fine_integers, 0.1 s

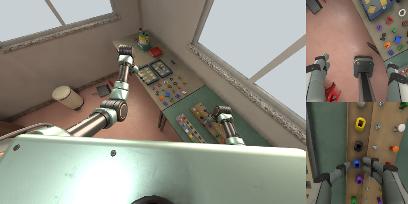R 392 -423 31, 4 -4 -100, 67 -74 5, 26, tips 0 -22 145, 12 21 147, -12 21 147. L 598 164 261, 0 0 -100, 0 -100 0, 126, tips 0 75 145, 12 -74 147, -12 -74 147. Base. Camera 118 2 852, 47 2 -88, 5 -100 0
39155,-42271,3114,28859,11145,338,2649,0,-2234,14497,1151,2112,14659,-1152,2139,14655,59845,16446,26143,-31407,-2,34,12610,0,7514,14544,1152,-7408,14653,-1151,-7408,14653,0,0,0

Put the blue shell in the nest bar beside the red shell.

39140,-42268,3110,28864,11146,336,1754,0,-1838,14497,1151,1616,14659,-1152,1643,14655,59849,16431,26149,-31415,-2,17,12610,0,7516,14543,1151,-7410,14652,-1151,-7410,14652,-7,-33,-1
